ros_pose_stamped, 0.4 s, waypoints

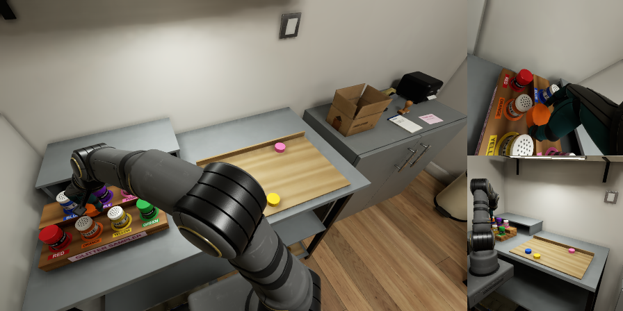R 437 362 989, 0 -1 -100, 60 80 -1, 25, tips 13 13 104, 12 63 105, 6 37 53. Base. Camera 15 129 1485, 65 -27 -71, -38 -93 0
pose: {position: {x: 0.4370, y: 0.3625, z: 0.9889}, orientation: {x: 0.316, y: 0.949, z: -0.004, w: 0.001}}
gripper: {position: 0.0247}
thumb: {thumb_x: 0.0127, thumb_y: 0.0130, thumb_z: 0.1044}
index: {index_x: 0.0124, index_y: 0.0634, index_z: 0.1051}
middle: {middle_x: 0.0057, middle_y: 0.0372, middle_z: 0.0533}
base: {forward: 0.0000, left: 0.0000, turn_left: 0.000}

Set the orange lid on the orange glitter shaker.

pose: {position: {x: 0.4288, y: 0.4039, z: 0.9669}, orientation: {x: 0.307, y: 0.952, z: -0.001, w: 0.002}}
gripper: {position: 0.0102}
thumb: {thumb_x: 0.0136, thumb_y: 0.0283, thumb_z: 0.1022}
index: {index_x: 0.0140, index_y: 0.0492, index_z: 0.1023}
middle: {middle_x: 0.0057, middle_y: 0.0372, middle_z: 0.0532}
